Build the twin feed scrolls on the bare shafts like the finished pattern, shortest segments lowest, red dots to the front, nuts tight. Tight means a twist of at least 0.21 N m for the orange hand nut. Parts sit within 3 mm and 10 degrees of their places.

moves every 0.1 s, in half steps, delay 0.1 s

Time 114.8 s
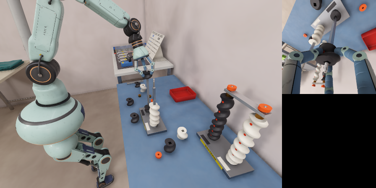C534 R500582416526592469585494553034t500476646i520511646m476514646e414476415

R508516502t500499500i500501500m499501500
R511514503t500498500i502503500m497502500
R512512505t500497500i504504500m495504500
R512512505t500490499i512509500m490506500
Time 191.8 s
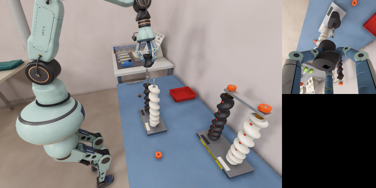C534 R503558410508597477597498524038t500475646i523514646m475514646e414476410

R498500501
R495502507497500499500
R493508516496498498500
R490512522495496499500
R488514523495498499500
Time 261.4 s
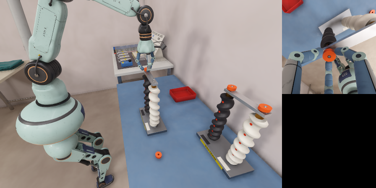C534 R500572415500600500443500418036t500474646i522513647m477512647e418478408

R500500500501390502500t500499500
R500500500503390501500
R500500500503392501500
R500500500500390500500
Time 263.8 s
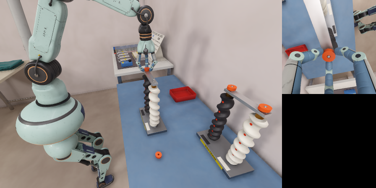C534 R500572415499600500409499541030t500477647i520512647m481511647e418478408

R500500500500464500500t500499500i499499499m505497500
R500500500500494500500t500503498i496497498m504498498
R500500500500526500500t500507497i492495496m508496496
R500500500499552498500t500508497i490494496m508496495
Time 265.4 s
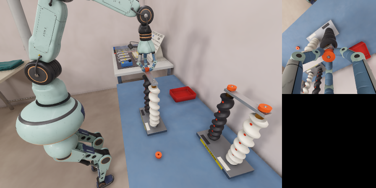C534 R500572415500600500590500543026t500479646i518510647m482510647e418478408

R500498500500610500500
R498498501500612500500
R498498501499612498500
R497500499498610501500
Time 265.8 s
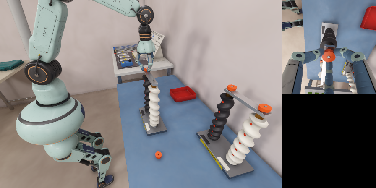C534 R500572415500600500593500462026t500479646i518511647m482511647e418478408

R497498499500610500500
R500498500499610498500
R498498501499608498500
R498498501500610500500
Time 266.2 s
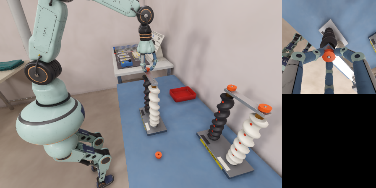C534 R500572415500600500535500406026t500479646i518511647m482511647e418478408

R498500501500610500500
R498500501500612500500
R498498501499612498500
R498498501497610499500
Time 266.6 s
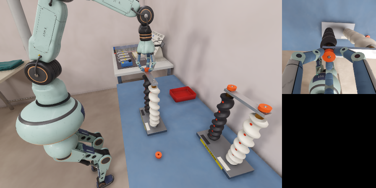C534 R500572415500600500455500411026t500479646i518511647m483511647e418478408

R498498501500612500500
R498500501500604500500t500508497i487495495m511491494
R498498501500564500500
R499498503500524500500
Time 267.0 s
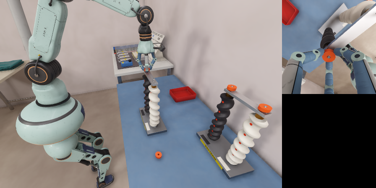C534 R500572415500600500408500460026t500479646i518511647m483510646e418478408

hold
hold
R499498503500496500500t500506498i490497496m508494496
R499498503500488500500t500502499i496499499m503498499
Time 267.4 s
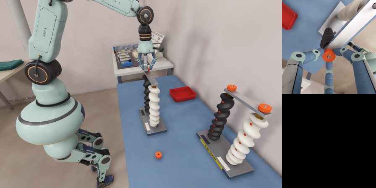C534 R500572415500600500408500461026t500479646i518511647m483510646e418478408

R499498503500450500500t500499500i501500500m499501500
R499498503500410500500t500497500i503501500m497502500
R500500500501392502500t500495500i505502500m496503500
R500500500501390502500t500494500i505502499m495503500
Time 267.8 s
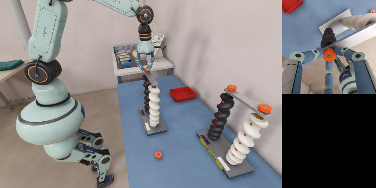C534 R500572415500600500442500419032t500476646i521512647m480512647e418478408

R500500500501388502500t500497500
R500500500503390501500i501501500
R500500500503390501500
R500500500500390500500
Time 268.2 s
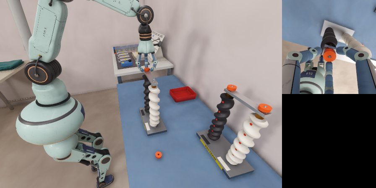C534 R500572415499600501521501402040t500472646i524514647m476514647e418478408

R500500500500390500500
R500500500501392502500
R502500499501388502500
R502500499500388500500
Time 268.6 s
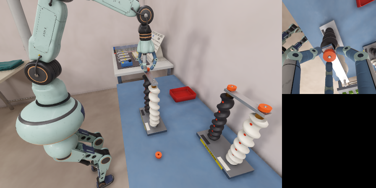C534 R500572415499600500587501450039t500473646i524514647m476514647e419478408

R500500500502392499500
R498500501501390502500
R500500500501388502500
R500500500501390502500
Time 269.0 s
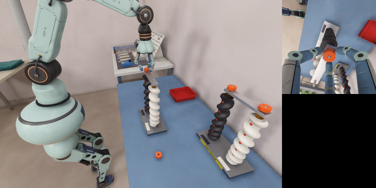C534 R500572415500600500595500530039t500473646i524514647m476514647e418478408

R500500500500392500500
R500500500500392500500
R500500500501390502500
R500500500501390502500
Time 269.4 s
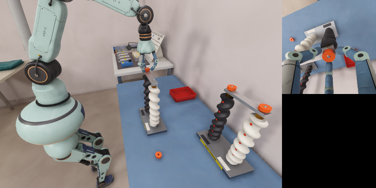C534 R500572415499600500544500590039t500473646i524514647m476514647e418478408

R500500500500388500500
R500500500500390500500
R500500500501392502500
R500500500501390502500t500505500i495497500m505497500
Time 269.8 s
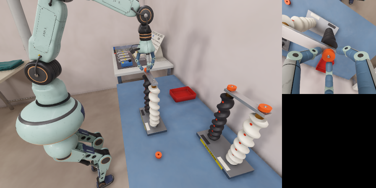C534 R500572415499600500462500593039t500473646i524514647m476514647e419478408

R500500500500390500500
R500500500502394499500t500505500i495497500
R500500500501408502500t500505500i495497500m505497500
R500500500500432500500t500505500i495497500m505497500
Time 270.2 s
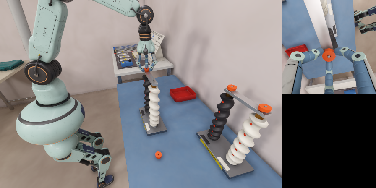C534 R500572415499600500409499541029t500478647i519511647m481511647e419478408

R500500500500462500500t500499500i499499500m505497500
R500500500500492500500t500503498i495495497m504497497
R501502502500526500500t500507496i491493494m508496495
R500502500500552500500t500508497i491493495
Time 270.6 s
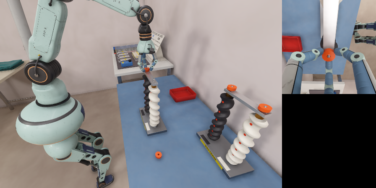C534 R500572415499600500405499533027t500478646i518510647m483511647e418478408

R500500500499580498500i491495496
R500498500499602498500m506495497
R500498500500608500500i490495496m506494497
R500500500500610500500t500508497i489494495m507493496
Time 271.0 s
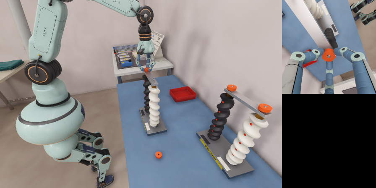C534 R500572415500600500448500585026t500478646i518510647m483511646e418478408

R500500500500612500500t500509497i489494495m509493496
R500498500499610498500t500509496i488493494m510493495
R500500500499612498500
R499500498500610500500
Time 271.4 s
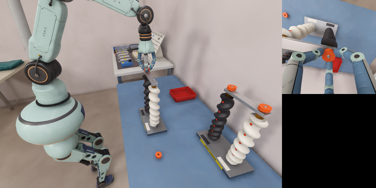C534 R500572415500600500528500596026t500479646i517510647m483511646e418478408

R499498498500610500500m510492495
R500500500500610500500
R498500501500612500500
R497498499500610500500
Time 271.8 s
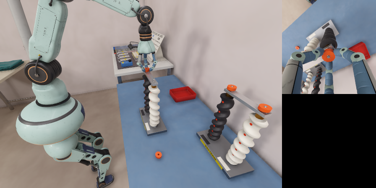C534 R500572415500600500590500544026t500479646i517511646m482510647e419478408

R497500499498610501500
R498500501498610501500
R498498501499610498500
R498500501499612498500i490492495
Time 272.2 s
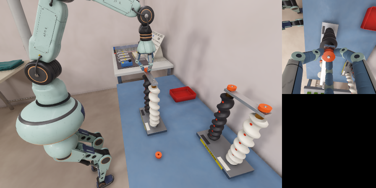C534 R501572415500600500593500464025t500479646i517511647m483511647e419478408

R498500501500612500500
R498498501500610500500
R498500501499610498500
R498500504499612498500
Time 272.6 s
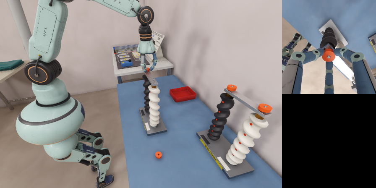C534 R500572414500600500536500407025t500479646i517511647m483511647e419478408

R499498503500610500500
R499500503500612500500
R499500503499612498500
R499500503499610498500
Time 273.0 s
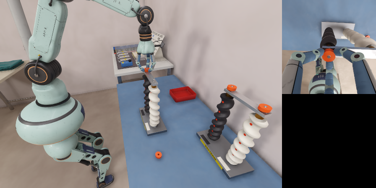C534 R500572414500600500455500411026t500479646i518511647m483511647e418478408

R499500503500610500500m509491494
R501500502500604500500
R501500502500566500500
hold
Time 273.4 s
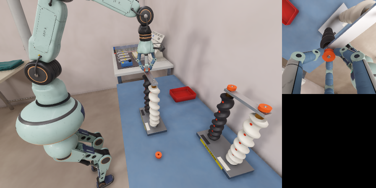C534 R500572415500600500408500460025t500479646i518510647m483511646e418478408

hold
Ri488493494m508491495
Rt500507498i491494496m506493497
R501498502500498500500t500502499i497498499m502498499
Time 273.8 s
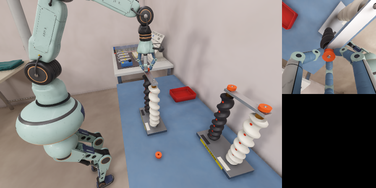C534 R500572415500600500408500461026t500479646i518511647m483510646e418478408

R501498502500488500500t500499500i501500500m499501500
R501500502500450500500t500497500i503501500m497502500
R501500502500412500500t500495500i504502500m496502500
R501500502501394502500
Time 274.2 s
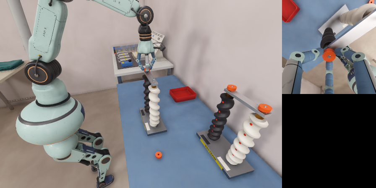C534 R500572415500600500427500432032t500476646i521512647m480512646e418478408

R500500500501390502500t500498500i503502500m497502500
R502500499501390502500m498501500
R500500500502388499500t500499500m498501500
R500500500502390499500i501500499
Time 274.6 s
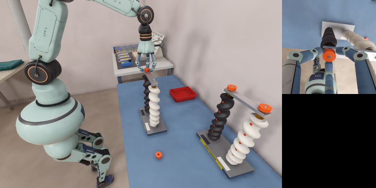C534 R500572415500600500502500400038t500473646i523514647m478514647e419478408

R500500500501392502500
R500500500501390502500m499500500
R500500500501390502500
R499500498500390500500
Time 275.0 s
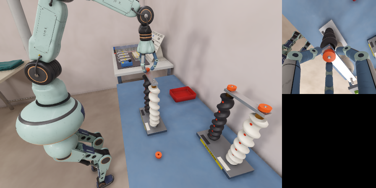C534 R500572415499600500575501433039t500472646i524514646m476514647e419478408

R500500500500392500500
R500500500501390502500
R500500500501388502500
R500500500501390502500
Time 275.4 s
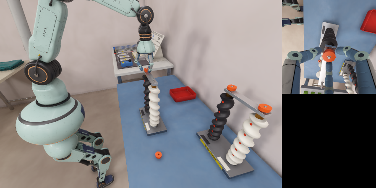C534 R500572415499600500600501509040t500472646i524514646m476514647e419478408

R500500500500390500500
R500500500500390500500
R500500500501392502500
R500500500501392502500
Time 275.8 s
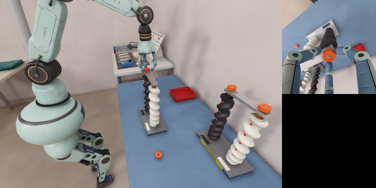C534 R500572415499600500560500580040t500472646i524514646m476514647e419478408

R500500500501390502500
R500500500501390502500
R500500500502390499500
R500500500502390499500
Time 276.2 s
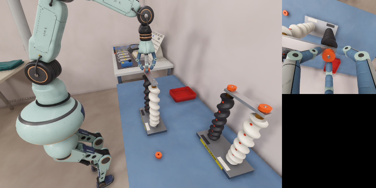C534 R500572415500600500482500598040t500472646i524514646m476514647e419478408

R500500500500390500500t500505500i496498500m504497500
R500500500500390500500
R500500500501394502500m504497500
R500500500501408502500t500505500i496498500m505498500
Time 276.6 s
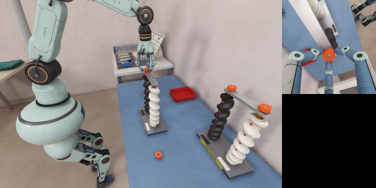C534 R500572415499600500416499554032t500477646i521512646m480511647e419478408

R500500500500432500500t500505500i496498500m505498500
R500500500500462500500t500502500i496498500m505498500
Rt500502499i498498499m503498499
R500500500500500500500t500505497i495495497m507496496
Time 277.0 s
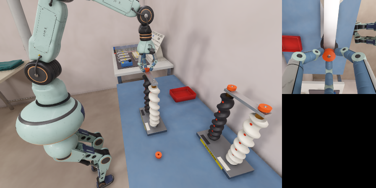C534 R500572415499600500403499525028t500478647i519512647m482510648e419478408

Rt500509496i491493495m511494494
Rt500508497i492493496m509495495
Rt500506498i494495497m507496497
R500500500500504500500
R500500500500526500500
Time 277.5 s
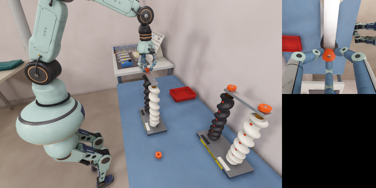C534 R500572415499600500403499526026t500479646i518511646m483510647e419478408

R500500500499552498500
R500500500499580498500
R500500500500598500500
R500500500500604500500t500507497m506494496
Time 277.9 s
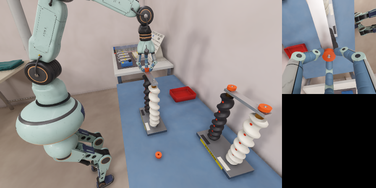C534 R500572415500600500425500566026t500479647i519510646m483511647e419478408

R500500500500606500500t500508497i492495496m507493496
R500500500500608500500t500509496i490495495m508492495
R500500500500606500500i490494495m509492495
R500498500497606499500
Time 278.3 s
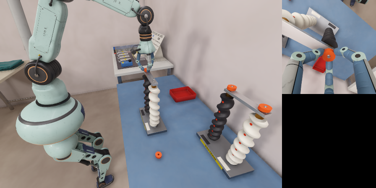C534 R500572415500600501494499600026t500479646i518510646m483510646e419478408

R500498500497606499500i491494496
R498500501500606500500
R497498499500608500500
R498498501500606500500
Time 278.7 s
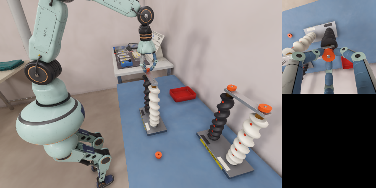C534 R500572415499600500568500574026t500479646i518510646m483510646e419478408

R498500501499606498500
R498500501499606498500
R498498501500606500500
R498498501500606500500
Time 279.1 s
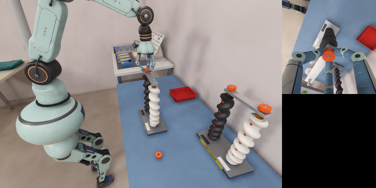C534 R501572415500600500600500503026t500479646i518511646m482510646e419478408

R498500501499606498500
R499500503499608498500
R499498503500608500500
R499498503500608500500m508490495
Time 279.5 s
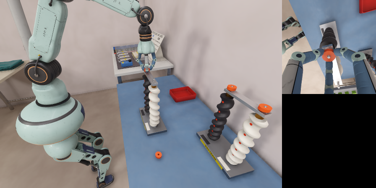C534 R500572414500600500572500430026t500479646i518510646m483511646e419478408

R499500503499606498500
R499500503499606498500
R499500503500606500500
R501500502500606500500i489497496m507488495
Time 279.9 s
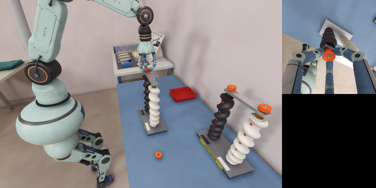C534 R500572414500600500500500400026t500479646i519509646m484512646e419478408

R500500500500500500500
Ri488500496m506485495
Ri488498495m509492495
Ri490496495m511495495
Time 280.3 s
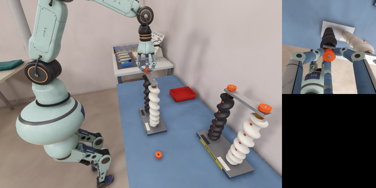C534 R500572415500600500491500400026t500479646i518511646m480505646e419478408

Rm512498496
hold
Rt500515494i482490491m521493490
R499500498500502500500t500522488i473485482m530488481
R499500498499510498500t500523487i472484481m531488480
R499500498499518498500
R499498498500524500500t500522488i472484481m530489481
